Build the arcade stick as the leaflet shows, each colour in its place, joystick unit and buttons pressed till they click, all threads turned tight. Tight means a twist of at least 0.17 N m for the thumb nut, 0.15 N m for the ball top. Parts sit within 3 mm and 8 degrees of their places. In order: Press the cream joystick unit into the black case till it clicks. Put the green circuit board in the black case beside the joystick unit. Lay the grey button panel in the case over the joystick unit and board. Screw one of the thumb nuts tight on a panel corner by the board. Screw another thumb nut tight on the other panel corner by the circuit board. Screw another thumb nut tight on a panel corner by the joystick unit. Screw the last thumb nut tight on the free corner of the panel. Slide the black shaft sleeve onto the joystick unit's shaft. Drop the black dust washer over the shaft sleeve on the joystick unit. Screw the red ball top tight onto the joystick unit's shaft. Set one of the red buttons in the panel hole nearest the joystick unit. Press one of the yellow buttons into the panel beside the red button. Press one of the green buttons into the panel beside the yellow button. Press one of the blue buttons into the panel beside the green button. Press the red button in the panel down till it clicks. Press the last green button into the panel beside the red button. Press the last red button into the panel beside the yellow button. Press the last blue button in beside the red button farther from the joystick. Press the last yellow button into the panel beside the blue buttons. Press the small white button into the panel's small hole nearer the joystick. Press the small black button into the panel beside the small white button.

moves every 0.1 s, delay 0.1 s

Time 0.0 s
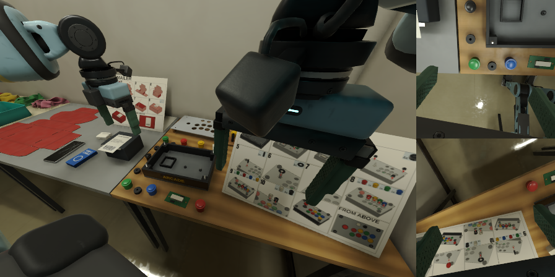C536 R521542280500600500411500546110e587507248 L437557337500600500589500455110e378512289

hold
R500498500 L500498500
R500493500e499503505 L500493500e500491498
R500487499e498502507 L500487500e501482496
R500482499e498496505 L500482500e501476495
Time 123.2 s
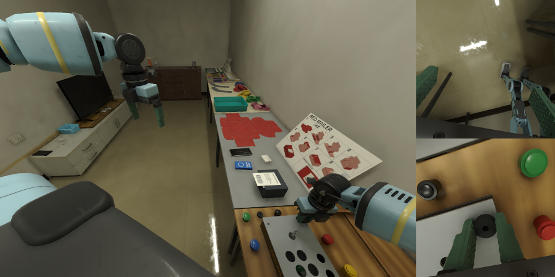C536 R596648311501600500599499489023e619566244 L448563358500600500589500455110e394505302

R500500501500556501500
R500500501500555500500
R500500501500555500500e500500500
R500500501500556501500
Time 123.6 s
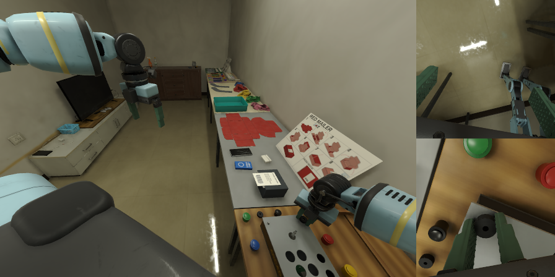C536 R596648311501600500557499418023e619568243 L448563358500600500589500455110e394505302

R500500501500556500500
R500500501500555500500
R500500501500555500500
R500500501500556501500
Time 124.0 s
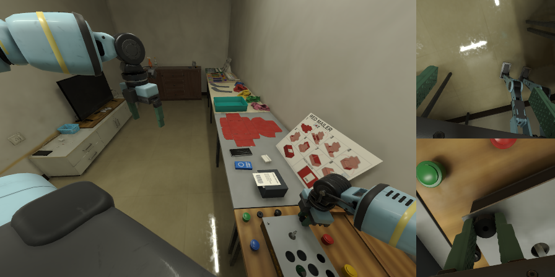C536 R596648311501600500477500403023e619569243 L448563358500600500589500455110e394505302

R500500501500552501500e500501500
R500500501500532500500
R500500501500511500500
hold
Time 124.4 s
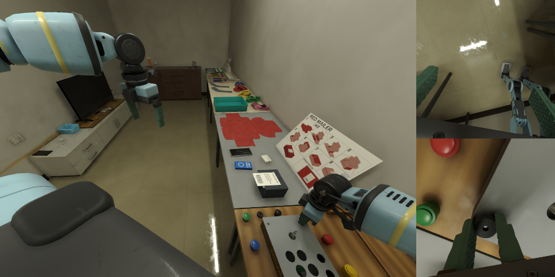C536 R596648311500600500426500433023e619569243 L448563358500600500589500455110e394505302

hold
R500500501500476500510
R500500501500453500500
R500500500500445500500
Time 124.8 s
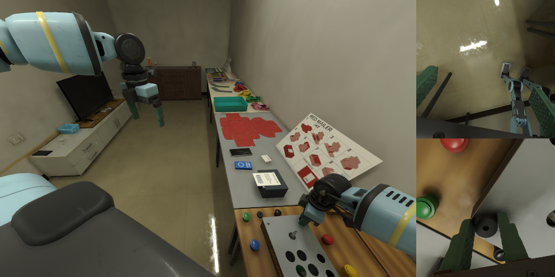C536 R596648311501600500435500424029e619569243 L448563358500600500589500455110e394505302

R500500499500444500500
R500500499500444500500
R500500500500445500500e500494502
R500500500500445500500
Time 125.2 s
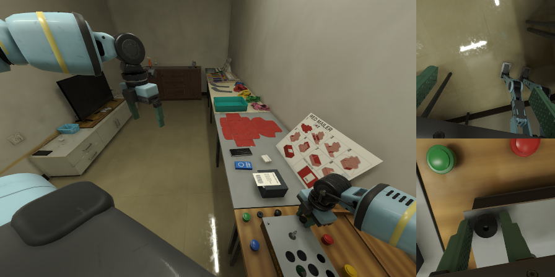C536 R596648311500600500514500401033e619569243 L448563358500600500589500455110e394505302

R500500500501444500500
R500500500501445500500
R500499500500445500500
R500500500500444500500
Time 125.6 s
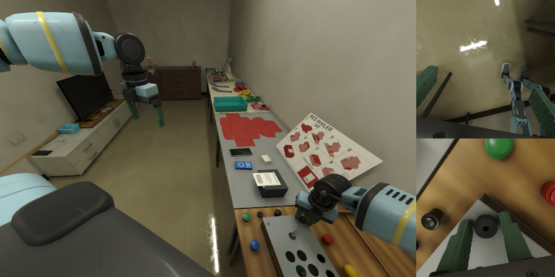C536 R596648311500600500589500454033e619567243 L448563358500600500589500455110e394505302

R500500500500444500500
R500500500500445500500e499495502
R500500500501445500500
R500500500501445500500
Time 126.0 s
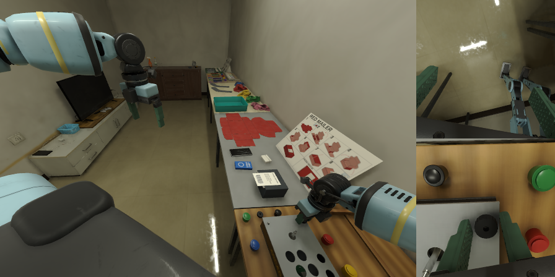C536 R596648311500600499597500526033e619566244 L448563358500600500589500455110e394505302

R500501500500445500500
R500500500500445500500
R500500500500444500500
R500500500500444500500
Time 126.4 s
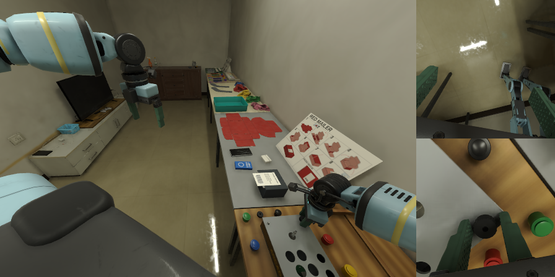C536 R596648311500600500545500589033e619565244 L448563358500600500589500455110e394505302

R500500500500445500500e500495502
R500500500500445500500
R500499501501445500500
R500500500500445500500
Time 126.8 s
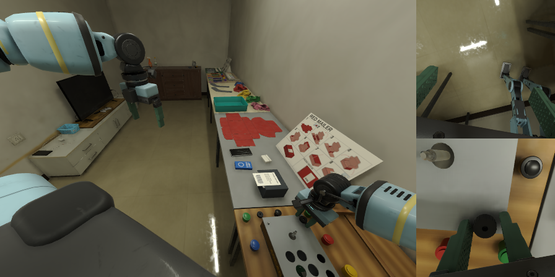C536 R596648311500600499454501589033e619564245 L448563358500600500589500455110e394505302

R500500500500448500500
R500500500500468500500
R500500500500493500486
R500500500500522500500
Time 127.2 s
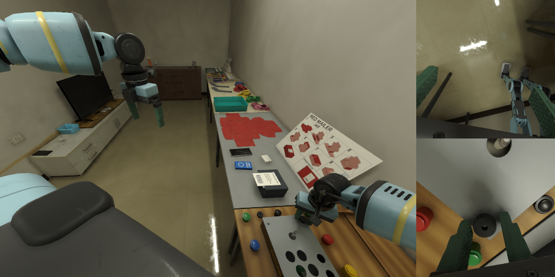C536 R596648311500600500412500548033e619564245 L448563358500600500589500455110e394505302

R500500500500544500500
R499500500500553500500e499499500
R499500500500555500500
R499500500500556500494
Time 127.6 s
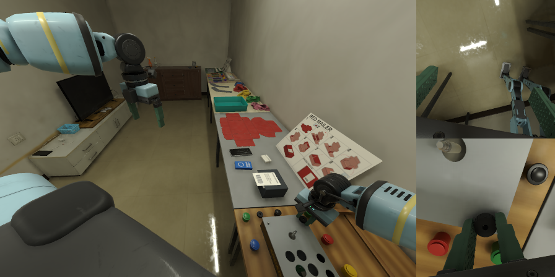C536 R596648311501600500459501591024e619564245 L448563358500600500589500455110e394505302

R499500500500556500500
R498500500500555500500
R498500501500555501500
R498500501500556501500e500500501
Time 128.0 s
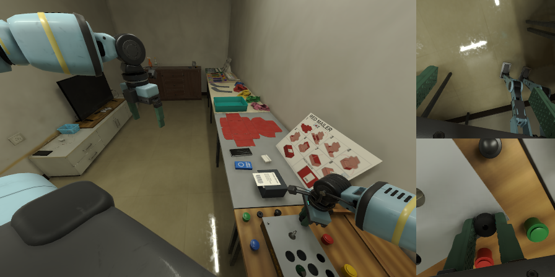C536 R596649311501600500541500591024e619565244 L448563358500600500589501455110e394505302

R499500501500556501500
R499500501500555501500
R499500502500555501500
R499500502500555501500
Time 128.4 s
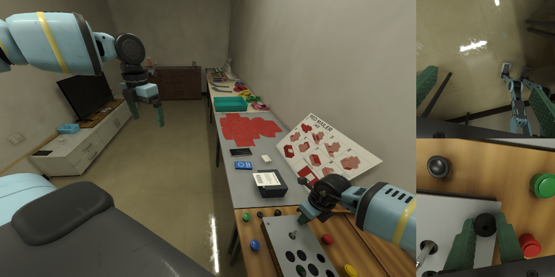C536 R596648311501600500595499530024e619565244 L448563358500600500589500455110e394505302

R499500502500555501500
R500500502500556501500e500501500
R500500502500556501500
R500500502500555500500
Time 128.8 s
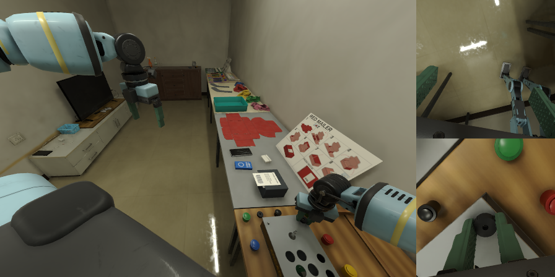C536 R596648311501600499591499458024e619567244 L448563358500600500589500455110e394505302

R500500502500555500500
R500500501500556500500
R501500501500556500500
R501500501500555500500e500501500
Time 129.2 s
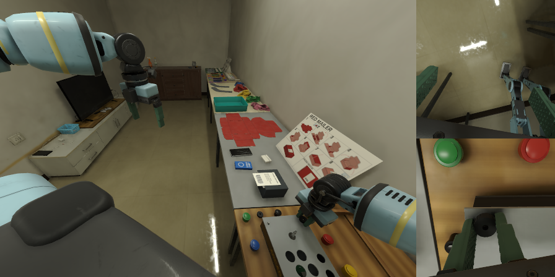C536 R596648311500600499518499402024e619568243 L448563358500600500589500455110e394505302

R501500501500556500500
R501500501500556500500
R500500500500551500500
R500500500500532500500
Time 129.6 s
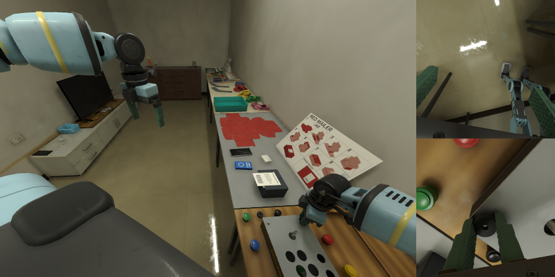C536 R596648311500600500439500420024e619569243 L448563358500600500589500455110e394505302

hold
hold
hold
R500500500500477500510
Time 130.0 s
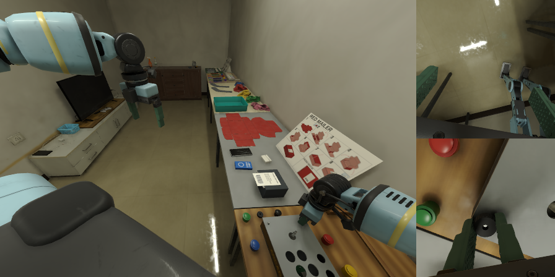C536 R596648311501600500426500433024e619570242 L448563358500600500589500455110e394505302

R500500500500453500509
R500500500500445500500e500494502
R500500500500445500500
R500500500500445500500
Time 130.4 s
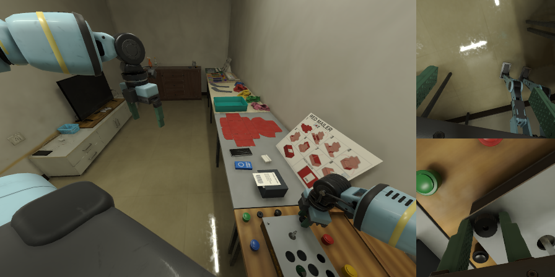C536 R596648311500600500482500402033e619569243 L448563358500600500589500455110e394505302

R500500500500444500500
R500500500501444500500
R500500500501445500500
R500500500500445500500e500495502
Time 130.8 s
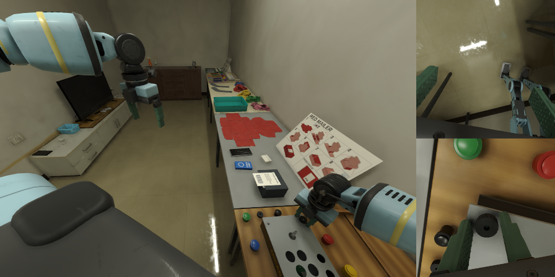C536 R596648311500600500562500422033e619568243 L448563358500600500589500455110e394505302

R500500500500445500500
R500500500500445500500
R501500500500445500500
R500500500501444500500
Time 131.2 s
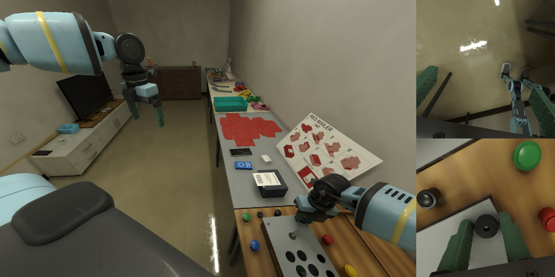C536 R596648311500600499599500483033e619566244 L448563358500600500589500455110e394505302

R500500500501444500500
R500500500500445500500e499495502
R500500500500445500500
R500500500500444500500
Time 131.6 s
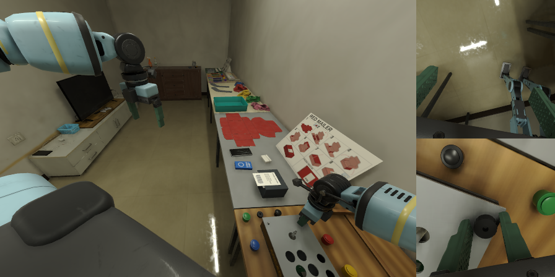C536 R596648311500600500571500571033e619565244 L448563358500600500589500455110e394505302

R500500500500444500500
R500500500501445500500
R500500500501445500500
R500500500500445500500
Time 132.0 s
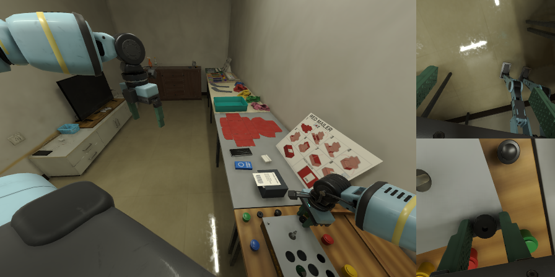C536 R596649311500600500494500600033e619565244 L448563358500600500589500455110e394505302

R500499500500445500500e499496503
R500500500500444500500
R500500500500448500500
R499501500500468500500
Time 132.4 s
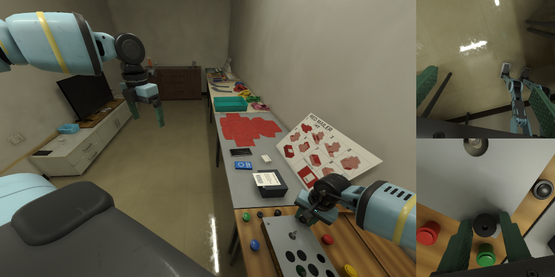C536 R596648311500600500428500569033e619564245 L448563358500600500589500455110e394505302

R500500500500493500486
R500500500500522500500
R499500501500545500500
R499500501500554500500
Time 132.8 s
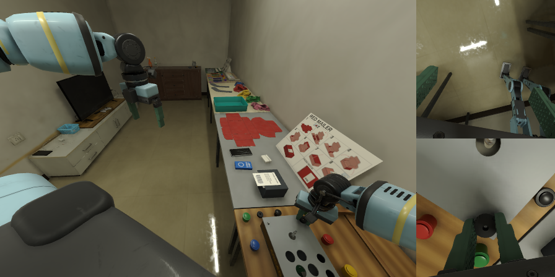C536 R596649311500600500426501567023e619564245 L448563358500600500589500455110e394505302

R499500501500556500500e499499501
R499500501500557500494
R499500501500556500500
R499500501500556500500
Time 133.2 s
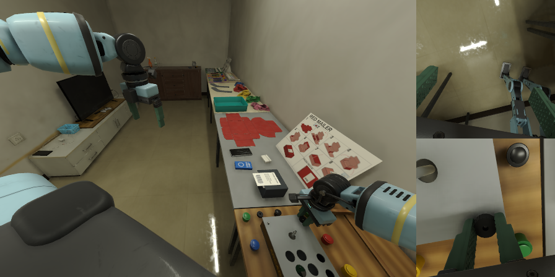C536 R596649311501600500491500600023e619564245 L448563358500600500589500455110e394505302

R499500501500556500500
R499500501500556501500
R499500502500556501500
R499500502500556500500e500500501
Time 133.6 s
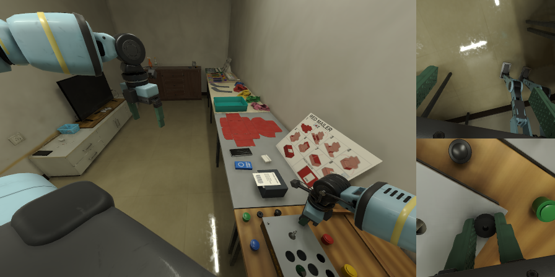C536 R596649311500600499576500565023e619566244 L448563358500600500589501455110e394505302

R499500501500556500500
R499500501500556500500
R499500501500557500500
R499500501500556500500
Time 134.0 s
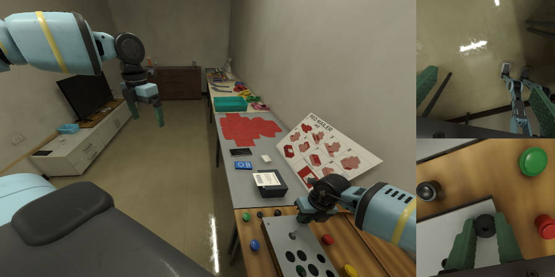C536 R596648311500600499599500486022e619566244 L448563358500600500589501455110e394505302

R499500501500556500500e499500500
R499500501500556500500
R499500501500556500500
R499500501499556500500
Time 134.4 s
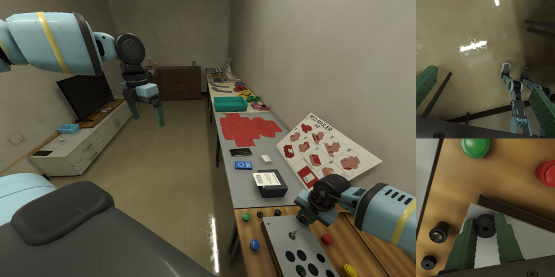C536 R596649311500600500554500416022e619567244 L448563358500600500589500455110e394505302

R499500501499553501500
R499500501500534501500
R499500501500513500500
hold
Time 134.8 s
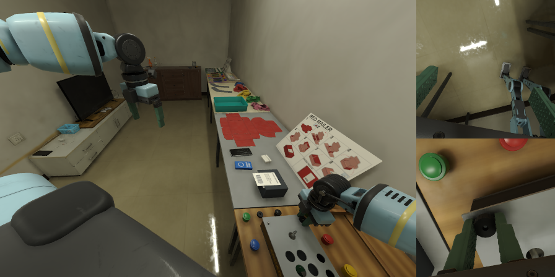C536 R596649311500600500499500400023e619569243 L448563358500600500589501455110e394505302

hold
R500500501500501500510
hold
hold
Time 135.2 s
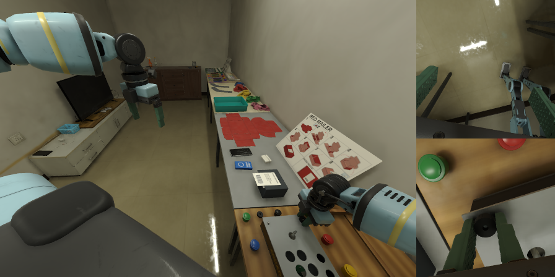C536 R596649311501600500497500400031e619569243 L448563358500600500589500455110e394505302

hold
R500498500
R500491500
R500485500500496500500
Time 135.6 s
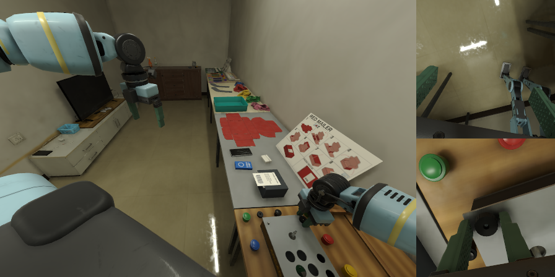C536 R596648311501600499496499400033e619569243 L448563358500600500589500455110e394505302

R498486501500483500503
R493490502500470500504
R483495506500463501500e494494510
R473500511500462501500
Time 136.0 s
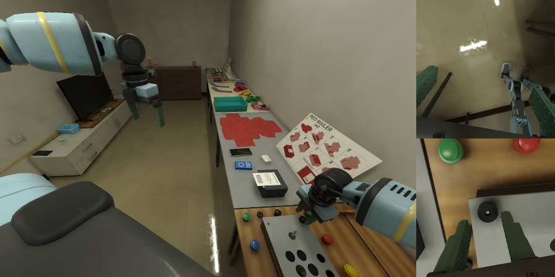C536 R593642312500600500528500404037e619566244 L448563358500600500589500455110e394505302

R464504514500463500500
R458506515501465500504
R456508516501465500500
R456508516500464500500
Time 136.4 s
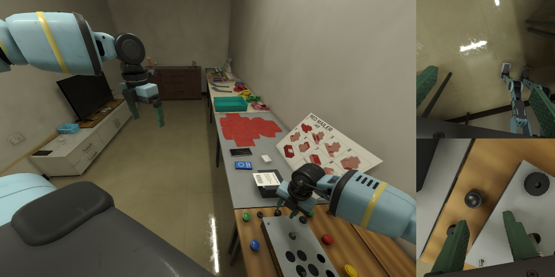C536 R577644319500600500575500434041e612566252 L448563358500600500589501455110e394505302

R462509514500463500500
R470510511501462500505
R480510507501463500500
R488509504501466500500
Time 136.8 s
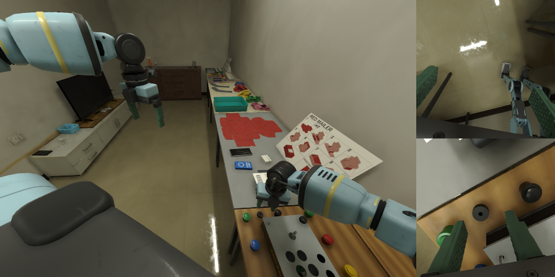C536 R562649324500600500599500485046e599569261 L448563358500600500589501455110e394505302

R495506502501479501500
hold
R500500500500499500500
hold
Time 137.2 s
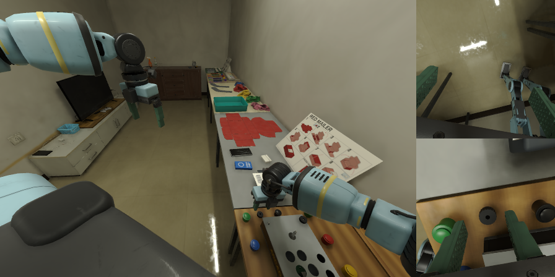C536 R560651325499600500599501510046e596571263 L448563358500600500589501455110e394505302

R500501500500500500495
R501506497500501500500
R502513494500501500495
R501519494
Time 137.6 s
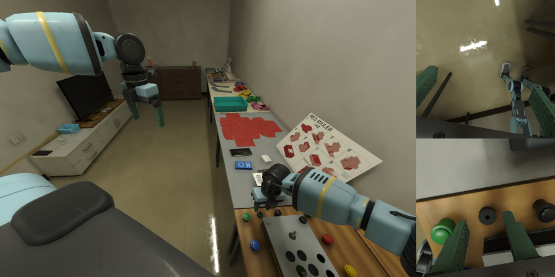C536 R560653324500600500599500510036e596571262 L448563358500600500589500455110e394505302

R501522495500500499500
R500519497
R500513500
R500507500
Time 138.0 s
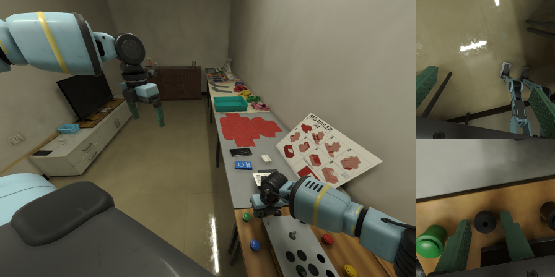C536 R560660322500600500600500510036e595576261 L448563358500600500589500455110e394505302

hold
hold
R500500500500500500483
hold
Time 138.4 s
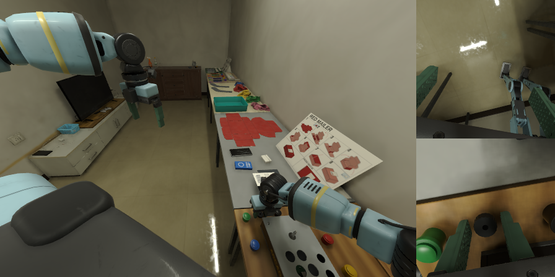C536 R560662322501600500599499510036e595577262 L448563358500600500589500455110e394505302

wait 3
R500500500500500500495
hold
hold
R500490500500495500500
R500479500500487500500
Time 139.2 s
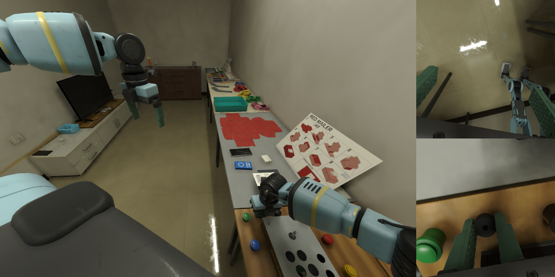C536 R560662322501600500599499510023e595577261 L448563358500600500589500455110e394505302

R501470500500474500500
R500466499500463500500
R501462499500458500500e510473501
R500462498500457500500
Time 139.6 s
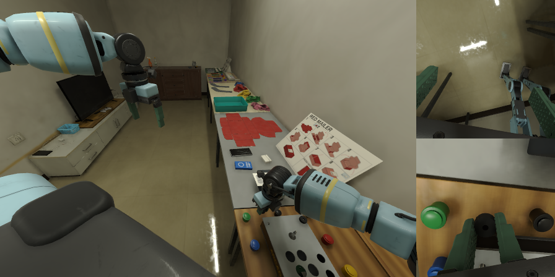C536 R560650322501600500589499546023e599569261 L448563358500600500589500455110e394505302

R501467494499457500500
R501474489499458500500
R501482482500458500500
R502491477500457500500
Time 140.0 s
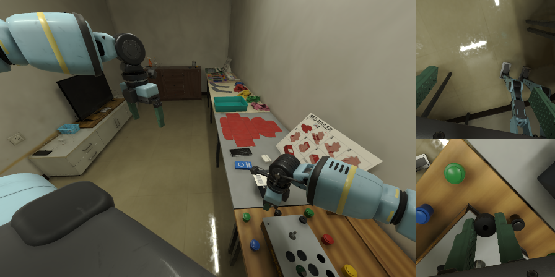C536 R561636320501600500543500590023e604560260 L448563358500600500589500455110e394505302

R503501475499457500500
R502507477500460500500
R501513486500472500500
R500517495499486500500
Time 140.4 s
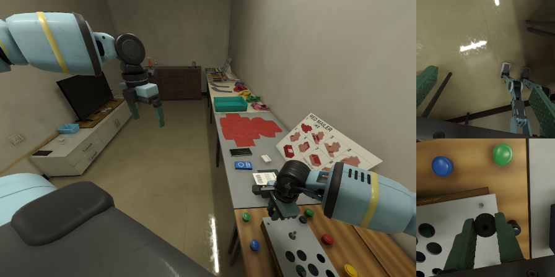C536 R561634311501600500487500599023e610558255 L448563358500600500589500455110e394505302

R500512500499495500500
hold
hold
R500500500501500500500
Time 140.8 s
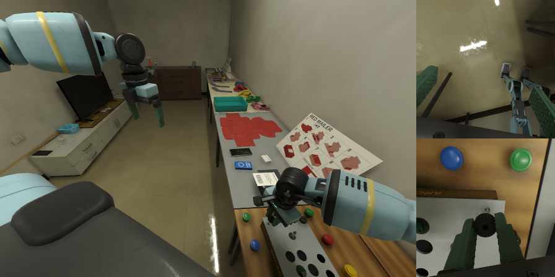C536 R561639308501600499468501595023e610560255 L448563358500600500589500455110e394505302

hold
hold
R499506501
R499512501
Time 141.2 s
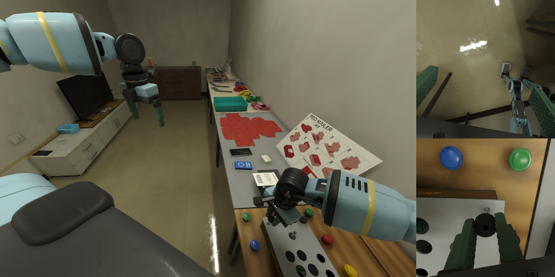C536 R561639308501600500467500595023e610560255 L448563358500600500589500455110e394505302

R499513501
R499511502
R500508501
R501504500
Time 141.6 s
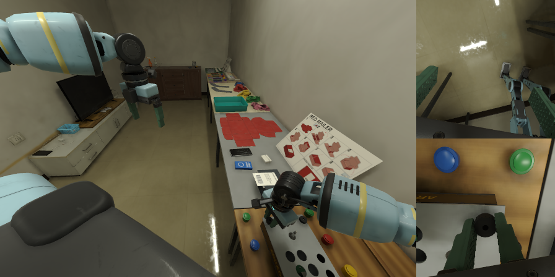C536 R561644309501600500468500595023e609563256 L448563358500600500589500455110e394505302

R502502500
R502503500
R501503500
R499503500
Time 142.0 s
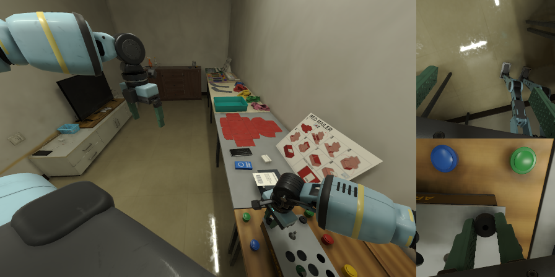C536 R561646309501600500467500595023e609564255 L448563358500600500589500455110e394505302

hold
hold
hold
R500502500500524500500e499500501
